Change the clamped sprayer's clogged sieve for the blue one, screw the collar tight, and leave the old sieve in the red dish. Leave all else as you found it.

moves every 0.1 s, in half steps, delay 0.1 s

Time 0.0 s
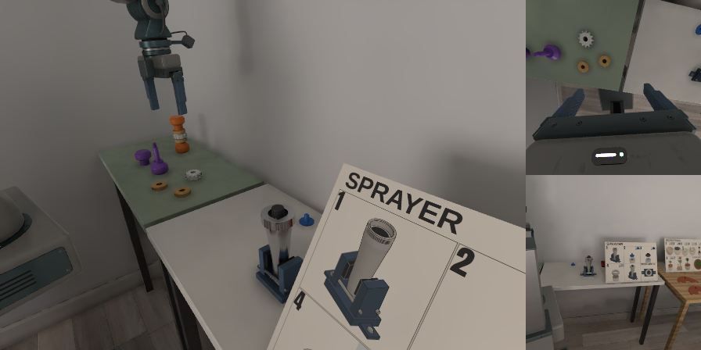C525 R440538438500600500576500435110e387441380

hold
B503500494
B509500480
B518499461
R504502500 B525499443
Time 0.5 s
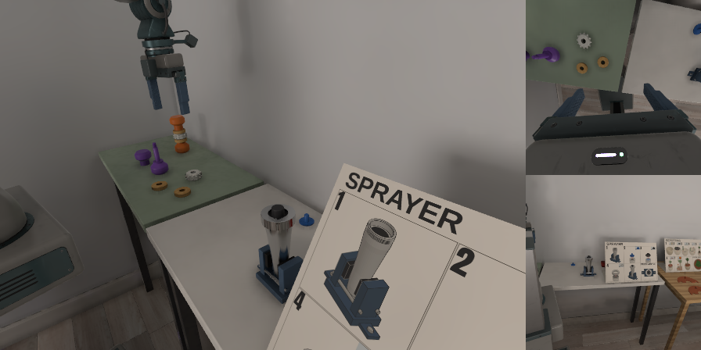C525 R448538436501600500571500430110e391441381

B530498434
B530498434
B527498441
B520499456
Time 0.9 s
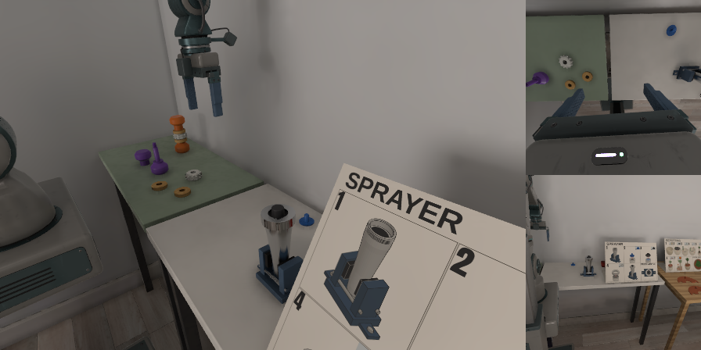C525 R469539428500600500559500419110e404441383

B512500476
hold
R496498501
hold
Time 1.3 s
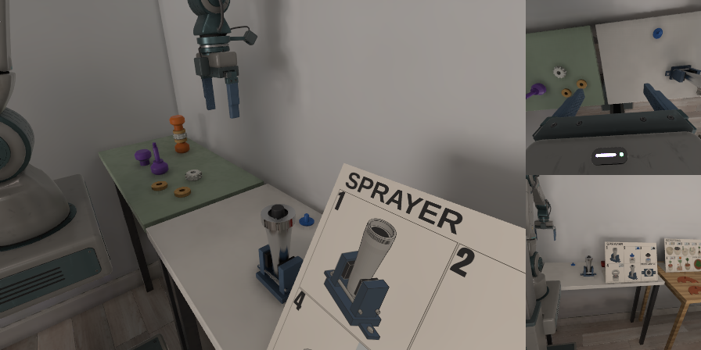C525 R474538425500600500555500417110e408441383

hold
hold
hold
R510502473500538500474
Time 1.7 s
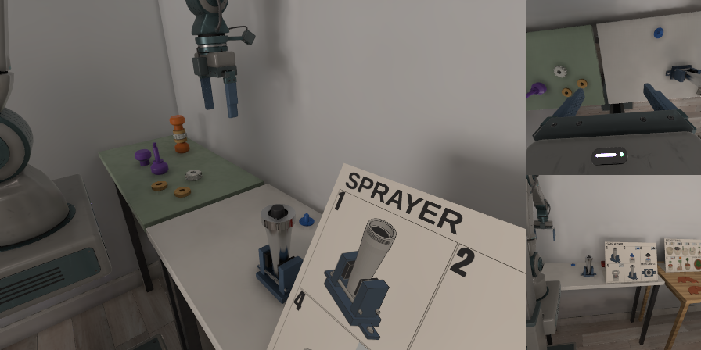C525 R474538425500600500555500417110e408441383

R520504446500576500500
R527504425500602500500
R529504421500610500500
R531506420500614500500
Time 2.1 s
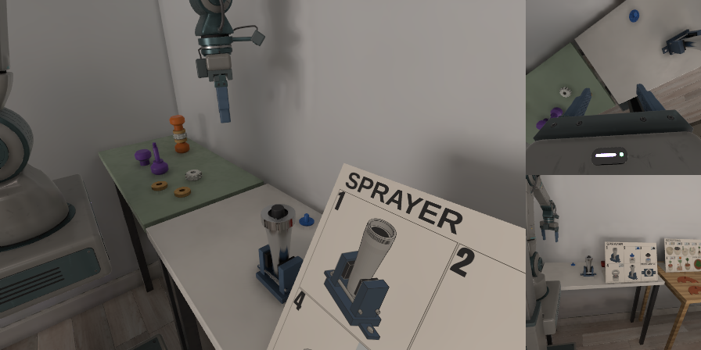C525 R479539411500600500486500401084e407441381

R531506417500614500500
R529506419500614500500
R530506420500614500500
R530506420498614501500
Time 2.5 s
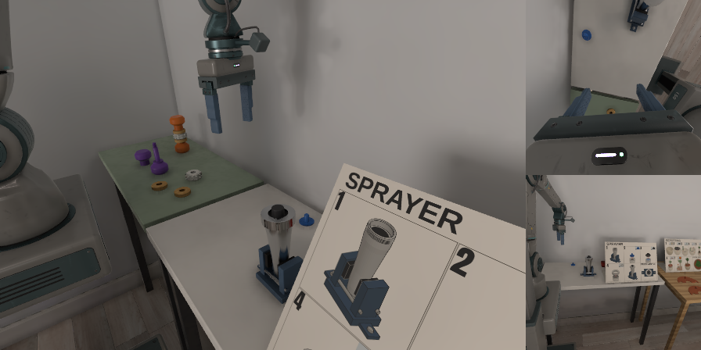C525 R485541396500600501426501433084e409441379

R530506420498614501500
R528508420497614500500
R528508420499614498500
R530508420499614498500
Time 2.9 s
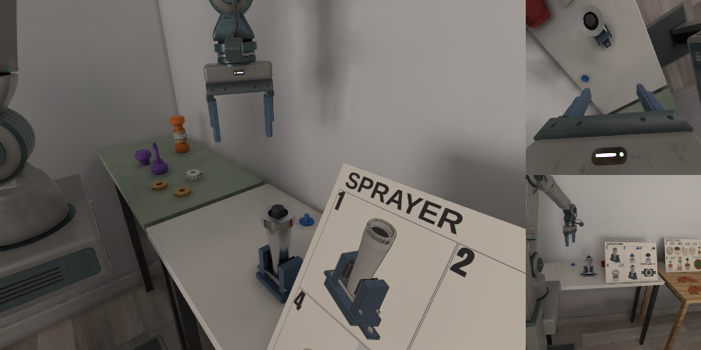C525 R491542380500600500400500507084e414442379

R530508420500614500500
R529510421500614500500
R529512421499612498500
R526514431497602500500
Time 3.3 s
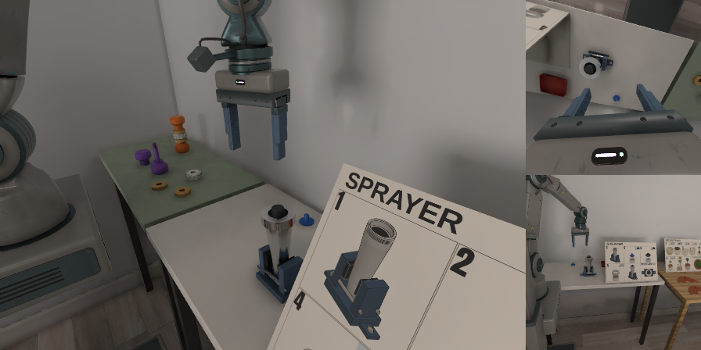C525 R497544364500600500435500576084e421445380

R521516445498584501500
R512510469500550500500
R503504488
R499498498499502498500
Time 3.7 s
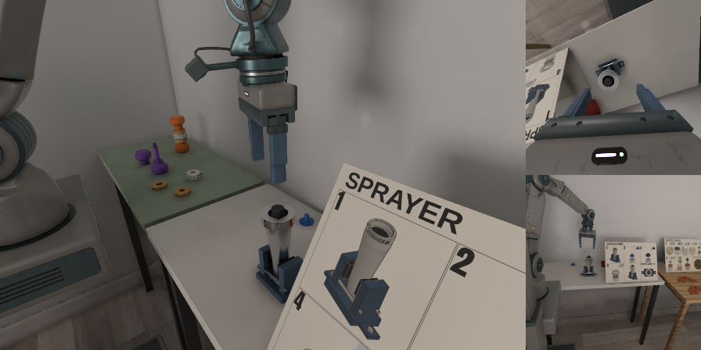C525 R499546357500600500470499595084e426447381

hold
hold
R511526492500518500488
R519552486500538500500
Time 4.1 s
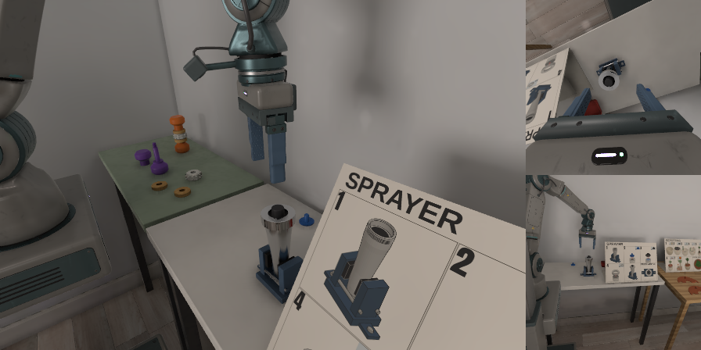C525 R500547356500600500473500596072e427448381

R519576486500554500500
R513580490500560500500
R504568495500552500500
R502552499500538500500
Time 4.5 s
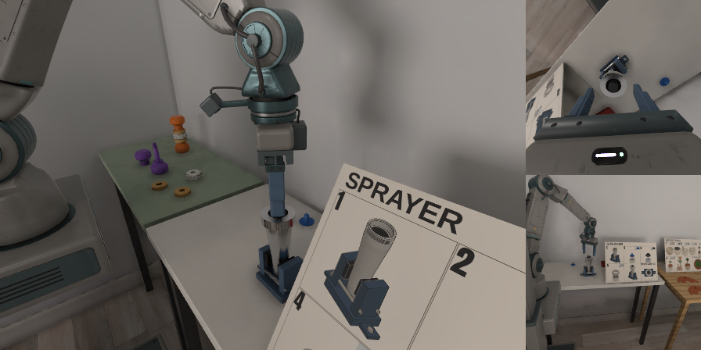C525 R503562354500600500511500599072e438455385

R497532500499524498500
R497520500499514498500
R500508500500508500500
hold
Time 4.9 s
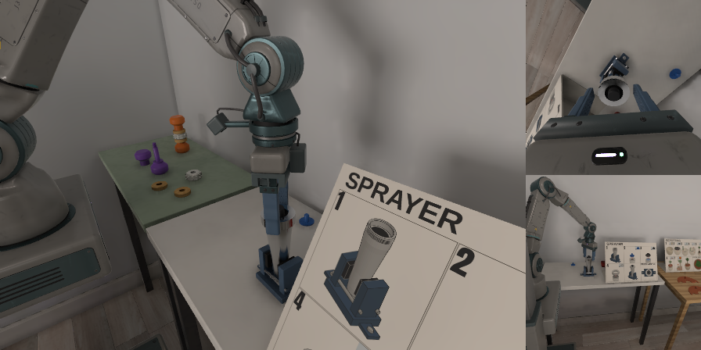C525 R503567354500600500523500597072e440457387

R500500500500500500500
hold
hold
R500500500500498500468
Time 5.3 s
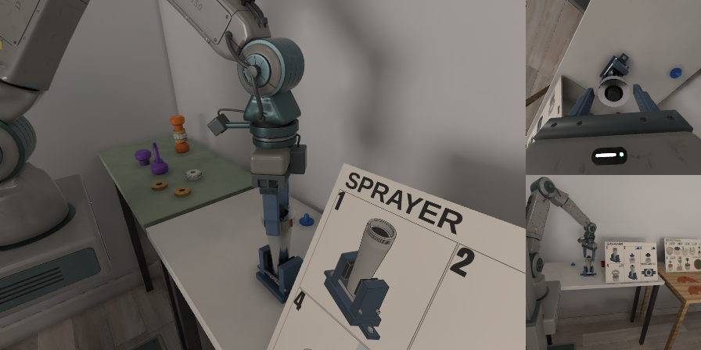C525 R503567354500600500524500597072e440457387

hold
R500500500500496500500
R500500500500488500500
R500500500500450500500
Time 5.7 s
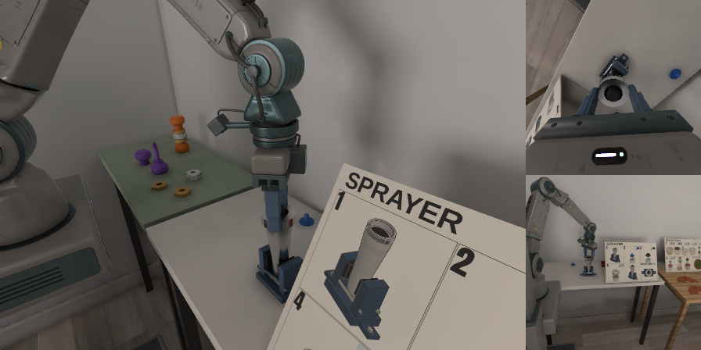C525 R503567354500600500520500598055e440457387

R500500500500406500500e493488463
R500500500500380500500
R500500500501376502500
R500500500501376502500
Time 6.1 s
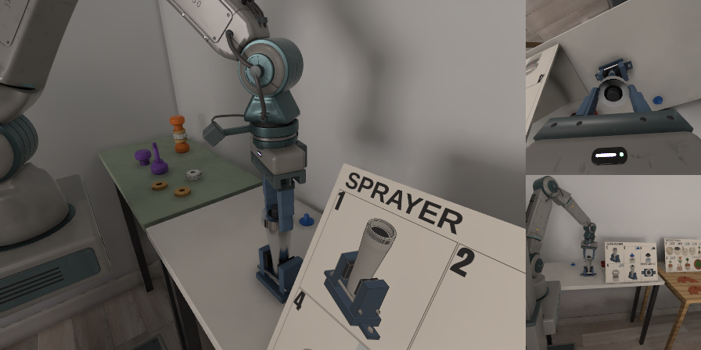C525 R503567354500600499440501580055e439454379

R500500500503376500500
R501500502503376500500
R501500502503376500500
R501500502501376502500
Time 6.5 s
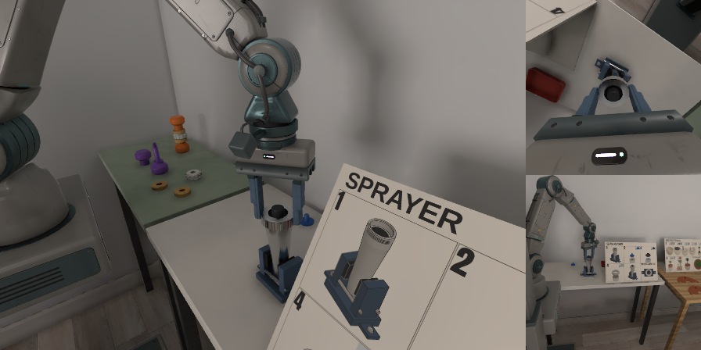C525 R503567354501600499401501517055e438453373

R501498502501376502500
R501498502501376502500
R501498502501376502500
R501498502501376502500
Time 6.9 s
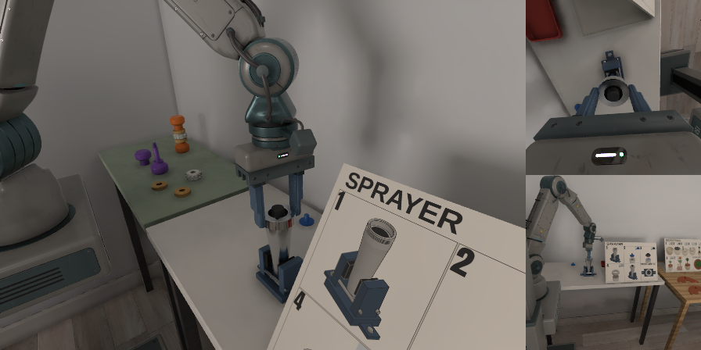C525 R503567354501600500423500436055e437452366

R501498502501374502500
R502498503500374500500
R502498503500376500500e497502462
R502498503500376500500
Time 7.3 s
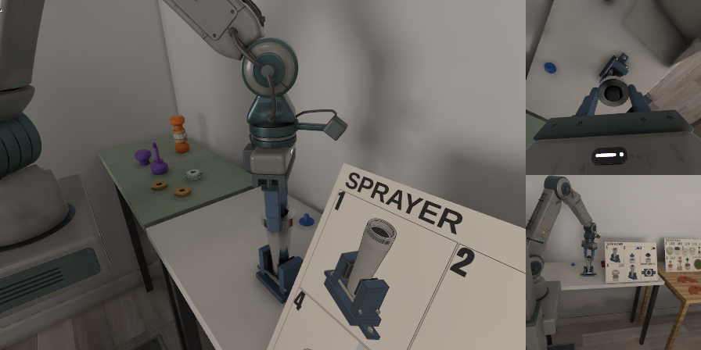C525 R503567354500600500499500400055e436452359

R502498503502376499500
R502498503502376499500
R502498503502376499500
R502498503502374499500
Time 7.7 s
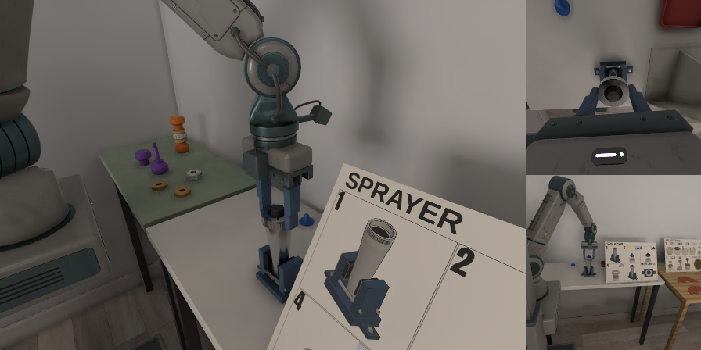C525 R503567354500600499575500434055e435453353

R502496503502374499500
R504496505502376499500
R504496505502376499500
R504496505502376499500
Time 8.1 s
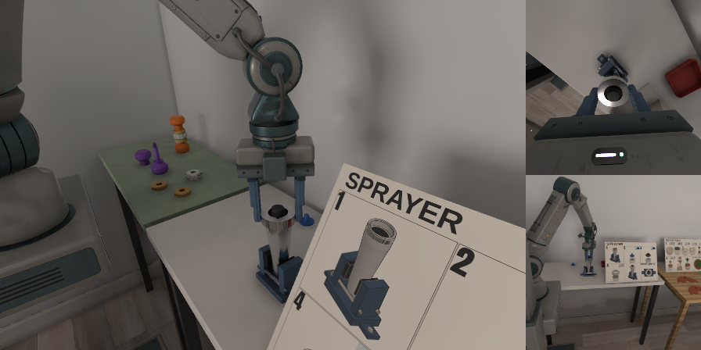C525 R503567354500600499599500515055e435454346

R504496505503376500500
R504496505503376500500
R504496505502376499500e496516451
R504494505502376499500
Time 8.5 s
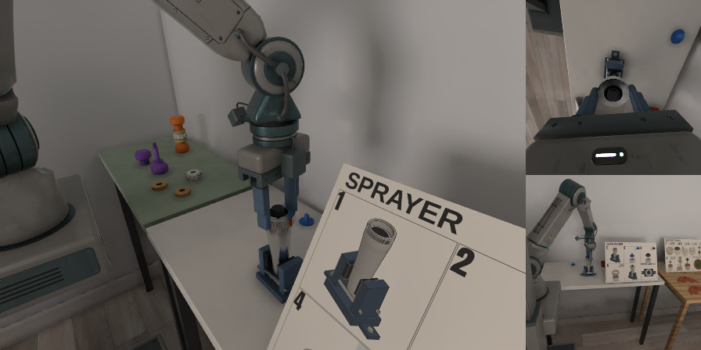C525 R503567354499600499553501585055e434457338

R504494505502382499500
R504494505503422498500
hold
R502494503
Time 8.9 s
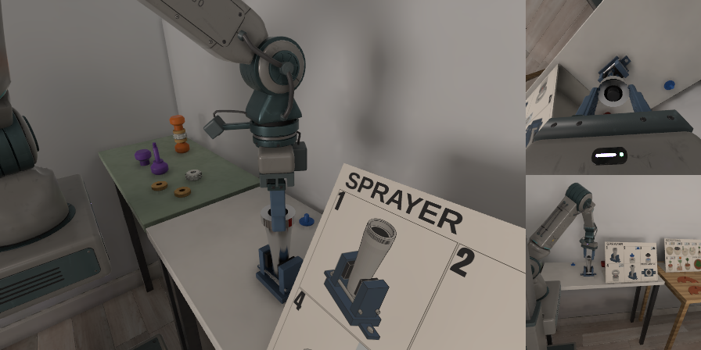C525 R503567354499600499499501600055e434460332

hold
hold
R501494502502502499511
R501494502502510499500
R500498500503552500500
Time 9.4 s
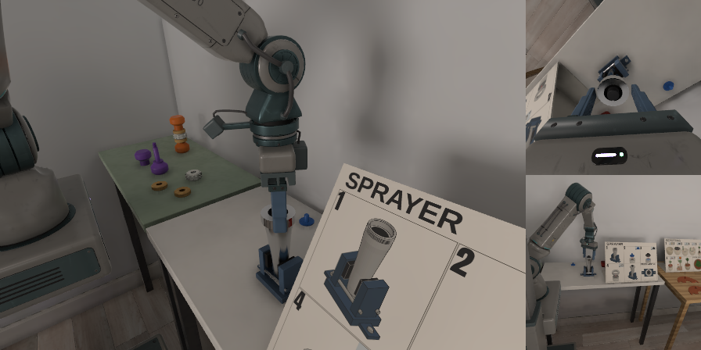C525 R503566354500600499504501600066e434459332

R499502498503596500500
R500502500501620502500
R498500501498624501500
R500500500498624501500
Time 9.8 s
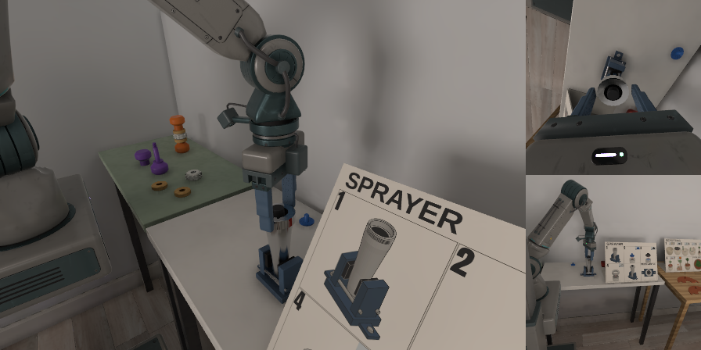C525 R503567354500600500576500565066e434456339

R500500500500624500500
R500500500500624500500
R500500500500624503500
R500502500500624503500e505494531
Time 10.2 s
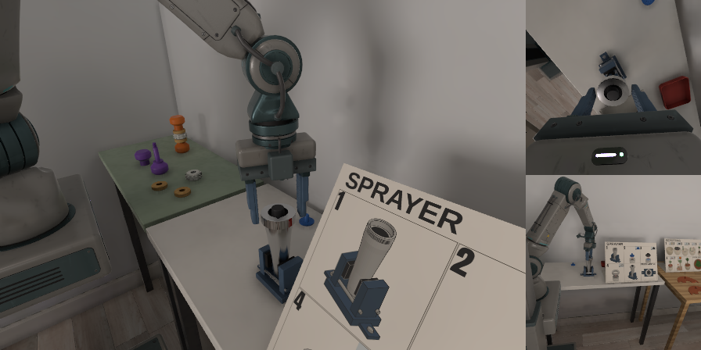C525 R503567354500600500599500484066e435454348

R500502500498624501500
R500500500498624501500
R500500503500624500500
R498500501500624500500
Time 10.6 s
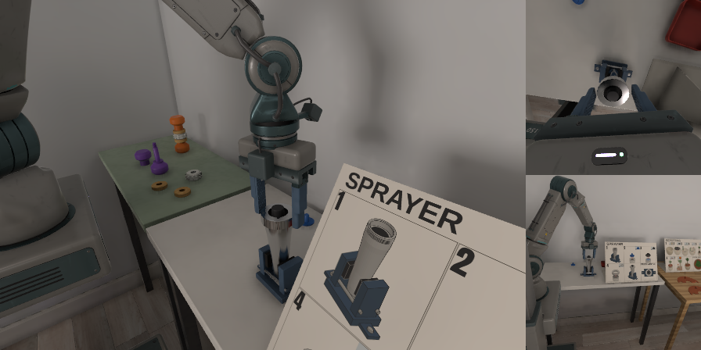C525 R503567354500600500552500414066e435453354

R499500498498624501500
R500500500498624501500
R501500502500624500500
R500500500500624500500e502500526
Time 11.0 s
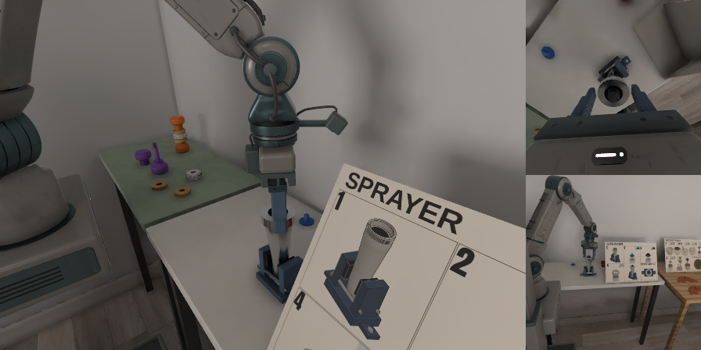C525 R503567354500600500468500405066e436452361

R499500498500624500500
R500500500498624501500
R500500500498624501500
R500500500500626500500
